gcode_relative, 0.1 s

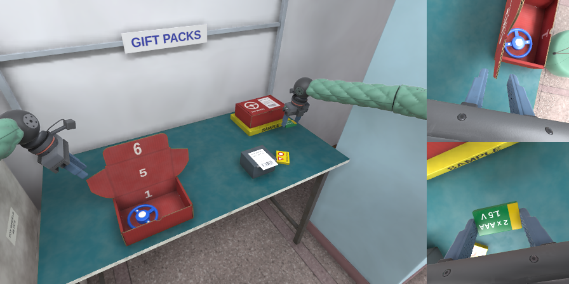R 996 -391 109, 18 0 -98, 3 -100 0, 63. L 795 510 238, 5 -43 -90, -99 -16 2, 30. Base. Camera 148 303 773, 75 -26 -61, -32 -95 1

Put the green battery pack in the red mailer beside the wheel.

T1 G91 G1 X-10.5 Y24.5 Z4.7 A0.0 B0.1 C0.1 S61.1
T2 G91 G1 X0.6 Y0.2 Z-0.6
